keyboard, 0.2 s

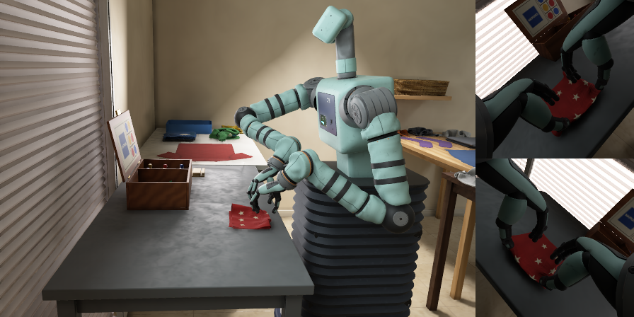R 94 426 1174, 2 97 -22, -96 -4 -27, 37, tips 13 15 105, 18 64 105, 3 64 105. L 100 427 1100, -1 98 22, 99 4 -11, 37, tips 12 -15 104, 18 -64 105, 3 -64 105. Base. Camera 478, 1 24 97, 100 -3 0

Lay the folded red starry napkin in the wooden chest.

R> d1 f13 w1 k1 j2 L> f14 w3 j2 x1
